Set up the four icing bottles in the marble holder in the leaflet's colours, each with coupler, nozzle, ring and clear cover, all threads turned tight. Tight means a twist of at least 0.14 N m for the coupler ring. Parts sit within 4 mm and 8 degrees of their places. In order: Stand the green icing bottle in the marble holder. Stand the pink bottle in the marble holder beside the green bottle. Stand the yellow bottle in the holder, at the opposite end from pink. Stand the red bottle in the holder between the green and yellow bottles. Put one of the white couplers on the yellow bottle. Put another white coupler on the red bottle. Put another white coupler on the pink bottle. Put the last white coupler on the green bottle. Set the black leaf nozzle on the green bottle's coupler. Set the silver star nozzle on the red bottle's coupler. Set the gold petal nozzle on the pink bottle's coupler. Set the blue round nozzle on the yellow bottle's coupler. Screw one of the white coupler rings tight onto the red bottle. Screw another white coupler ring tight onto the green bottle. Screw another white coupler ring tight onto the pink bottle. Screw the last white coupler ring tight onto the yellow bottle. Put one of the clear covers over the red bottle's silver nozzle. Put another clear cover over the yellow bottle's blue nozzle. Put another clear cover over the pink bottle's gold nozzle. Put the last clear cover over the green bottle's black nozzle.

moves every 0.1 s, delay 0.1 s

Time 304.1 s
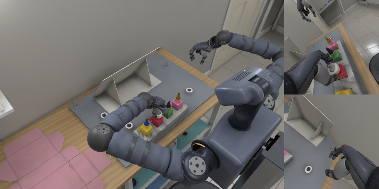C548 R580718518500600500425500567039t514519624i524574625m506574625r490540566l479539559e676686486 L523748444501600499439500421033t515479624i524430625m506431624r490457556l478459551e466678362

L501502500500544500500
L501502500500549500500
L502502500500552500500
L502502499500552499500
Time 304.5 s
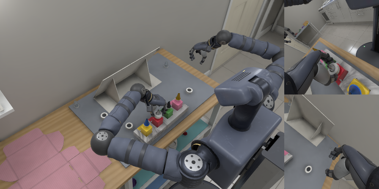C548 R580718518500600500425500567039t514519624i524574625m506574625r490540566l479539559e676686486 L523748444500600498404499473033t516479624i524430625m506431624r490457556l478459551e467696370

L501502499500546499500m500510497e518504536
L501502499500535500500
L501502499500522500500
hold
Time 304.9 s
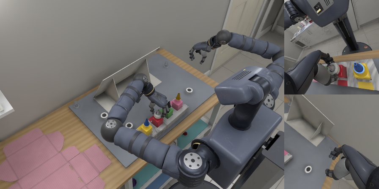C548 R580718519500600500425500567039t514519624i524574625m506574625r490540566l479539559e676686486 L523748444500600498409500542033t516479624i524430625m506431625r490457556l478459551e474699387

hold
hold
Lt501485497i499508498m500505498
L500502499501498500500t500501500i500501500m500501500
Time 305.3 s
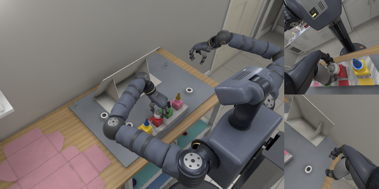C548 R580718518500600500425500567039t514519624i524574625m506574625r490540566l479539559e676686486 L523748444500600498411501545033t516479624i524430625m506431625r490457556l478459551e474699387

L499502499501490500500t500501500i500498500m500499500
L499501499501480500500t500502500i500497500m500497500
L498501500501465500500t501502500i500496500m500496500e484498470
L499500500501452499500t501504500i500495500m500494500r500501502l500501502
